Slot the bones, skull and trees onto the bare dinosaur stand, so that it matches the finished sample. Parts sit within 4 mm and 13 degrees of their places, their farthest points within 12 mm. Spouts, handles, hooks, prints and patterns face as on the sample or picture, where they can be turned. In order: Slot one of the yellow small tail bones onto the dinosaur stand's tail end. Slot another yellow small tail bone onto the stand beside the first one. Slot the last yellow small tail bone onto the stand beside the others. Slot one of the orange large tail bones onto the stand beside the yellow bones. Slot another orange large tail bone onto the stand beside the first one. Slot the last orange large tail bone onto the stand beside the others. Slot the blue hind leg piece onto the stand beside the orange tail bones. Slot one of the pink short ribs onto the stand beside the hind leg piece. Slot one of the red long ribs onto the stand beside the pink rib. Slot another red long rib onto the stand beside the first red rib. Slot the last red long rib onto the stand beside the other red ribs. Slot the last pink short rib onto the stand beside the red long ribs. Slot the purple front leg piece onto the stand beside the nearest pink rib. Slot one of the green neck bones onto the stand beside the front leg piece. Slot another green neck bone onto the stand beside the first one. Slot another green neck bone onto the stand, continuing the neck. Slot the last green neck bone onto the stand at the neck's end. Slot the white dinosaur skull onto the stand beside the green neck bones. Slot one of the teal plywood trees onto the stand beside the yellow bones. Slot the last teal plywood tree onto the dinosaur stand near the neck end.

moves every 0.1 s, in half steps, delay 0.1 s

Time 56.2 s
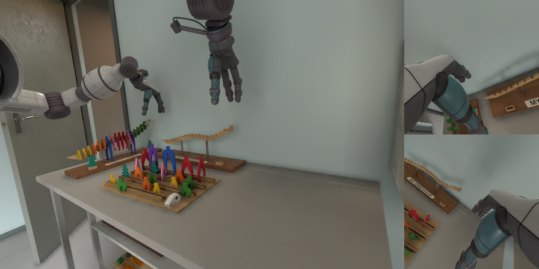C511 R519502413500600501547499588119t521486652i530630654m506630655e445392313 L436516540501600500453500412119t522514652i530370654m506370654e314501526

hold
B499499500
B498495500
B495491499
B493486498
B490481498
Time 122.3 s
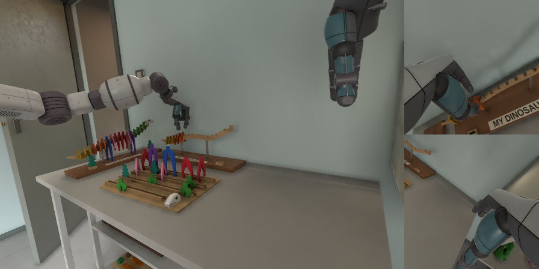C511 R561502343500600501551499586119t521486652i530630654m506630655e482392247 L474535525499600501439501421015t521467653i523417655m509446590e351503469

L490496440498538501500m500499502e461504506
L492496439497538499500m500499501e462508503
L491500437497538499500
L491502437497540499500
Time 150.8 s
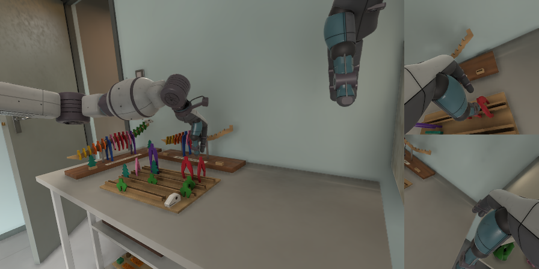C511 R561502343500600501551499586119t521486652i530630654m506630655e482392247 L497550448500600500464500407014t522467653i523418655m508446593e377505459

L503510498
L504518495i500501500
L504526495t500497500i500504500
L501528497
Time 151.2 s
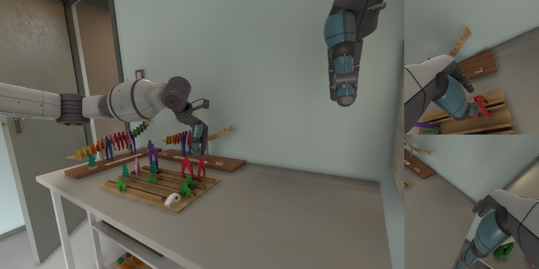C511 R561502343500600501551499586119t521486652i530630654m506630655e482392247 L497552448500600500464500407014t522466653i523418655m508446593e377506459

L499526498t500497500i500505500
L498518501t500497500i501505500
Li501505500e499496503
L500504500t500497500i501505500
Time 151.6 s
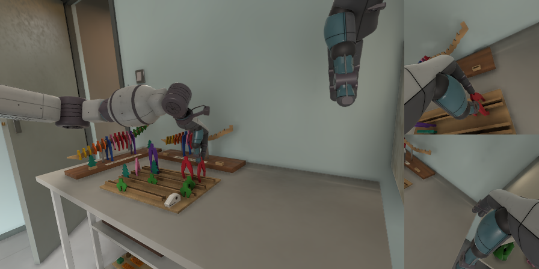C511 R561502343500600501551499586119t521486652i530630654m506630655e482392247 L497557448500600500464500407007t522463653i524424655m508446593e377509458

Lt499497500i500505500
Li500505500
L500500500t500502500i501506500
Li501507500
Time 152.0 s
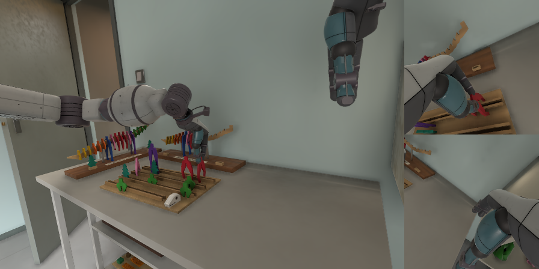C511 R561501343500600501551499586119t521486652i530630654m506630655e482392247 L497557448500600500464500407004t521461653i524428656m508446593e377508458

Lt501499500
Lt501494499i501505498m500500499
Lt501490498i501507496m500500496
L500500500t501488497i502509496
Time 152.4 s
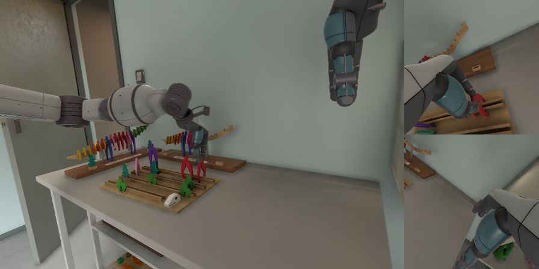C511 R561502343500600501551499586119t521486652i530630654m506630655e482392247 L497557448500600500464500407004t521463653i525431656m508446592e377508458

L500484500m500500496
L499464503m500500496
L499440517500502500500t501491498m500500496
L498428537501504502500m500500496e492456514
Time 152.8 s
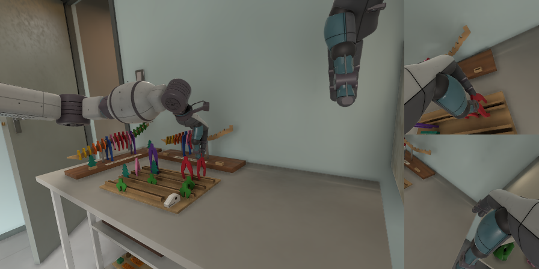C511 R561502343500600501551499586119t521486652i530630654m506630655e482392247 L497552448500600500464500407002t521461653i525431655m508445587e377507459

L495426560500504500500e483452518
L495430574500506500500m500500496e477456519
L493440585502506499500e474462519
L493448590502506499500m500500496e473466517
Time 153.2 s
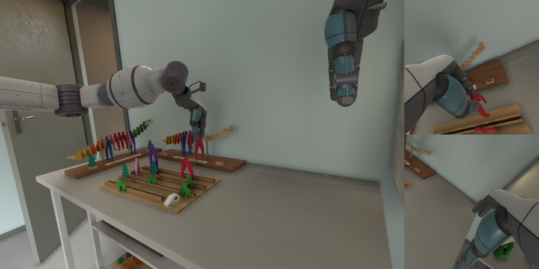C511 R561502343500600501551499586119t521486652i530630654m506630655e482392247 L496537462500600501460500408003t521461653i525431655m508445582e374497462

L492454592502506499500e474470514
L492458595501506497500m500499498e475474513
L493460597501508497500
L491466598503508498500
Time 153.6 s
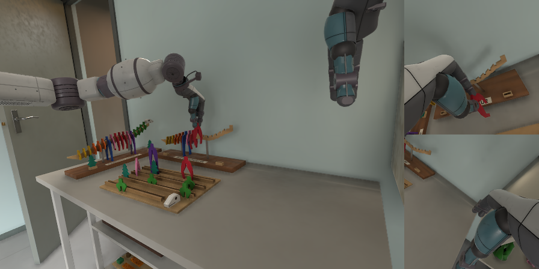C511 R561502343500600501551499586119t521486652i530630654m506630655e482392247 L495527482500600501456501410003t521461653i525431655m508445579e369491465

L491470601503508498500
L492474600503506498500e492480505
L492480595503506498500e493480504
L493486585503506498500
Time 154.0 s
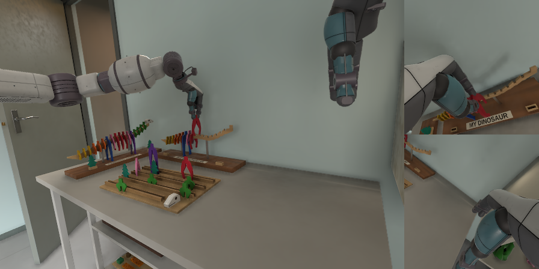C511 R561501343501600501551499586119t521486652i530630654m506630655e482392247 L494520503501600503451503413003t521461653i525431655m508444579e366487467

L494502561501504497500
L498514534
L500514514502502499500
hold
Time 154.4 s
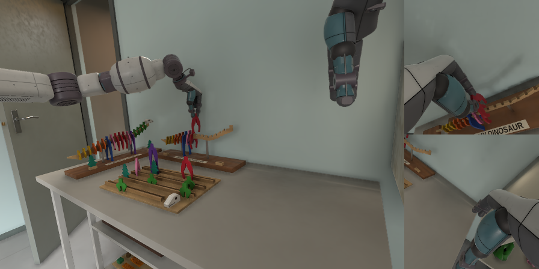C511 R561502343500600501551499586119t521486652i530630654m506630655e482392247 L493521515502600503449503414003t521461653i525431655m508444579e366486467

hold
L499500498
hold
hold
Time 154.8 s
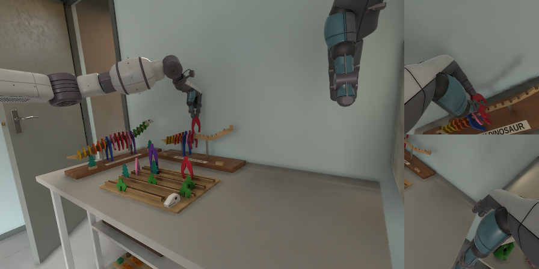C511 R561502343500600501551499586119t521486652i530630654m506630655e482392247 L493521515502600504448504415003t521461653i525431655m508444579e365486467

L503504501501494502500t503486496i502513495
L504508502502490503500t503485496i502514495
L503526501t503484496i502515495
L502544499
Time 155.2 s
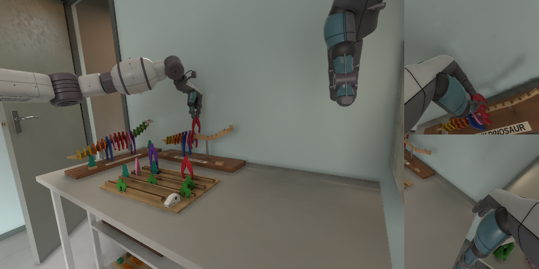C511 R561502343500600501551499586119t521486652i530630654m506630655e482392247 L493522515501600504452504412002t522460653i526431655m508444579e367486467

L500560500e497524499
L500562500i501516494
L500558500
L500548500
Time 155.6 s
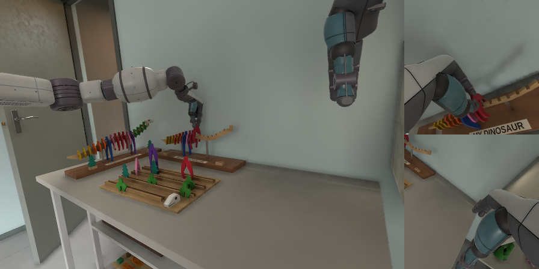C511 R561502343500600501551499586119t521486652i530630654m506630655e482392247 L493535515501600504452504412002t522460653i525430655m508444579e367491466

L500536500
L500530500
L500522500
L501516502
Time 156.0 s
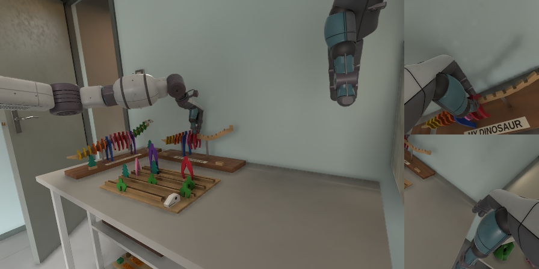C511 R561501342500600501551499586119t521486652i530630654m506630655e482392247 L493542515501600504452504412002t522460653i524431655m508444579e366496466

L501516502
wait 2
L501512502t502488497i502511496
L501510502t501496499i501504499
L501508502t500501500i500499500
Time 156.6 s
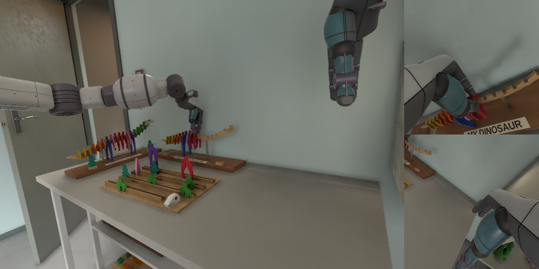C511 R561501342501600501551499586119t521486652i530630654m506630655e482392247 L493542515501600505452505412002t521460653i524431655m508444579e366496465

hold
L500506500t500501500
L500502500i499499500
L500486500t500503500i499497500
L499468498500502500500t501507500i499490499m500501503e496478505
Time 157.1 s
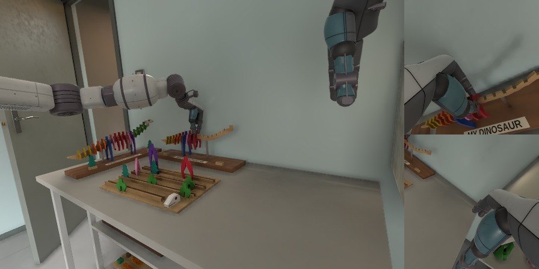C511 R561502342500600501551499586119t521486652i530630654m506630655e482392247 L493542515501600504452504412005t521462653i524429655m508444579e366496466

L498456485500512500500t500509500i498487499m500500505
L494456468498524501500t500505500i499491500m500501510
L492472458498532501500t500501500
L493484455497536499500t500497500m500499505
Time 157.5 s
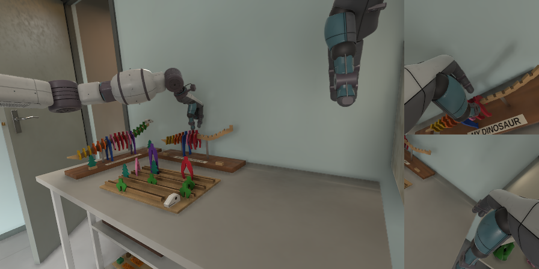C511 R561502343500600501551499586119t521486652i530630654m506630655e482392247 L493534512501600504444504417018t521470653i523417655m508445584e364492467

L494494454497538499500t500497500m500500503
L494498454498538501500t500497500m500500503e469504508
L493502452498538501500e471504507
L493502452497538499500m500500502e473506505
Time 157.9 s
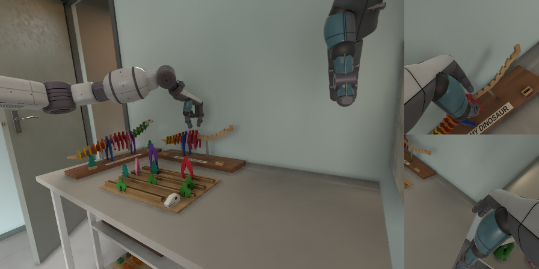C511 R561502343500600501551499586119t521486652i530630654m506630655e482392247 L491532502501600504424504435015t521467653i523417655m509446590e356493469

L492506450496538500500m500500502
L492506453496536500500
L493508452497536499500
L494510454498538501500
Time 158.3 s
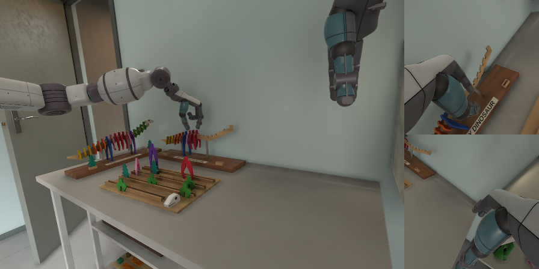C511 R561502343500600501551499586119t521486652i530630654m506630655e482392247 L490533491502600502409503458015t522466653i523417655m509446593e351495470

L493512452498538501500
L493512452497538502500
L493514452497536502500e497508499
L494514454498536501500e497508499
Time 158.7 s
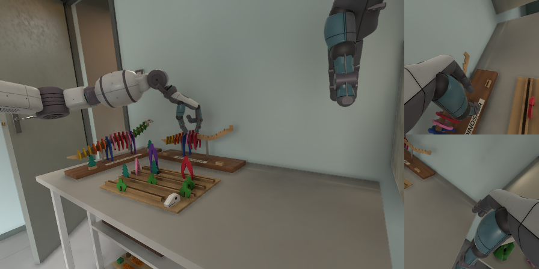C511 R561502343500600501551499586119t521486652i530630654m506630655e482392247 L488535481502600502401502485015t522466653i523417655m509446593e349499470

L493514452498538501500e501514497
L493516452497538502500e504518495
L495518451498538501500e507516496
L495520451498536501500
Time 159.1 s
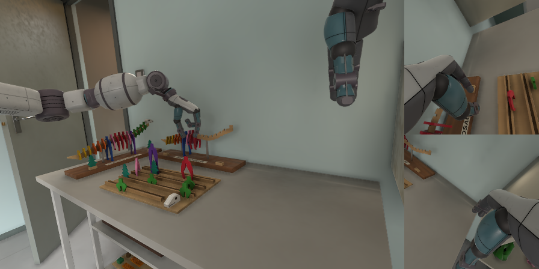C511 R561501343500600501551499586119t521486652i530630654m506630655e482392247 L486538470501600501401501513015t522466653i523417655m509446593e349501470

L493522452498536501500
L494524454498536501500
L494528457498534501500
L495530458498532504500
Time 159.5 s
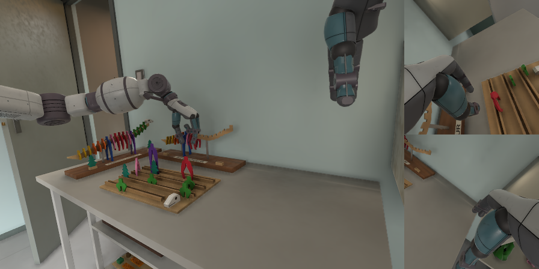C511 R561502343500600501551499586119t521486652i530630654m506630655e482392247 L485543460501600501408501539015t522466653i523417655m509446593e350505468

L497532469499524503500
L497528481498514501500
L497518492498506501500
hold
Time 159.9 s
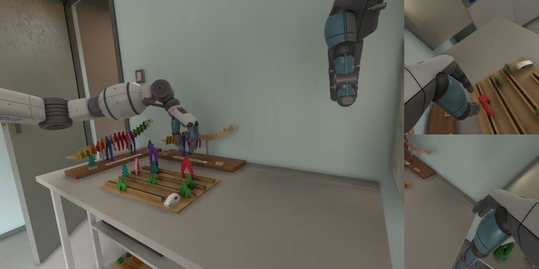C511 R561502343500600501551499586119t521486652i530630654m506630655e482392247 L484549453500600500417500555015t522466653i523417655m509446593e353510467

hold
hold
L501508497
L498518494502500499500t500498500i500503500e496502500
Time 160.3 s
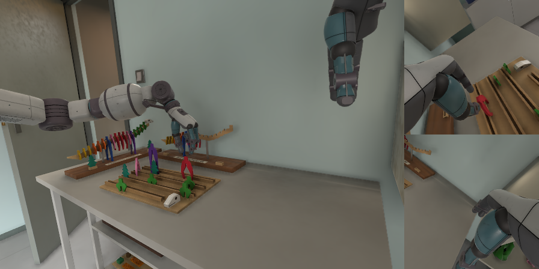C511 R561502343500600501551499586119t521486652i530630654m506630655e482392247 L484550453500600500417500556015t522466653i523417655m509446593e353510466

L498526494t500495500i501506500
L499526498i501506500
L500524500t500496500i501506500
L501516502t500496500i501506500
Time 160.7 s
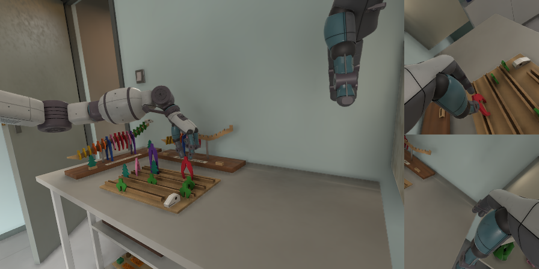C511 R561502343500600501551499586119t521486652i530630654m506630655e482392247 L484555452500600500417500556007t522462653i524423655m509446593e352512466

L500508500t499496500i500506500
Lt499496500i500506500
Lt500499499i500503499
Lt501495499i501506498m500500498
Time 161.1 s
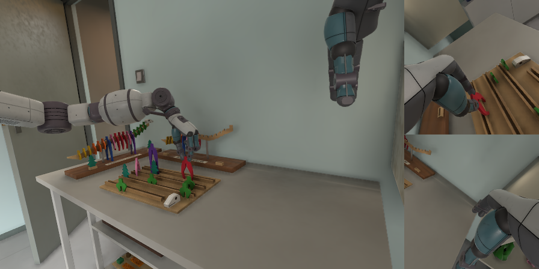C511 R561502343500600501551499586119t521486652i530630654m506630655e482392247 L484557452500600500417500556003t521460654i524427656m509446593e352513466

Lt501492498i501508497m500501496
Lt501490497i501509497
Lt501489497i501510497m500500496
Lm500500496
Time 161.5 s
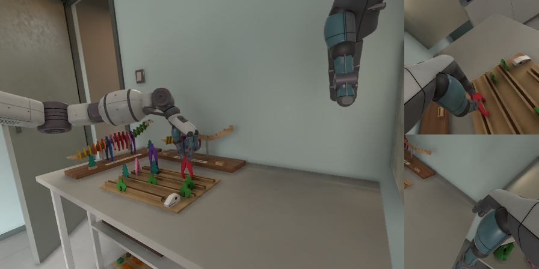C511 R561502343500600501551499586119t521486652i530630654m506630655e482392247 L484557452500600500417500556001t521459653i524428655m509446590e352513466

Lm500500496
L501498502i502510497m500500496
L501482502
L500460504500496500500m500500496
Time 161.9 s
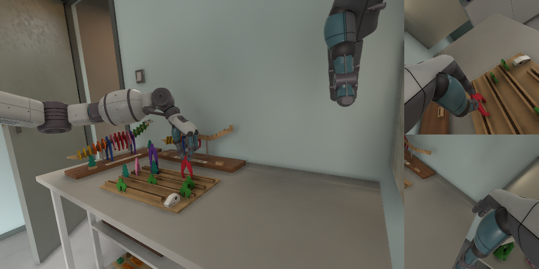C511 R561502343500600501551499586119t521486652i530630654m506630655e482392247 L484556452500600500417500556001t521459653i524428655m509446585e352513466

L505438518500486500500
L507430533500474500500m500500496e494456513
L509436544500466500500
L511448547499462498500m500499498
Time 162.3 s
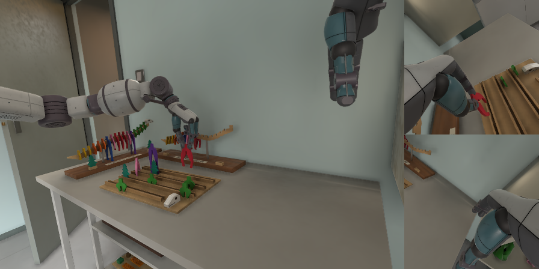C511 R561501343500600501551499586119t521486652i530630654m506630655e482392247 L485543457500600500410500544001t521459653i525428655m509446580e352507468

L512458549499462498500
L512464549502462499500
L509468548502460499500
L509470548501460497500e493470507
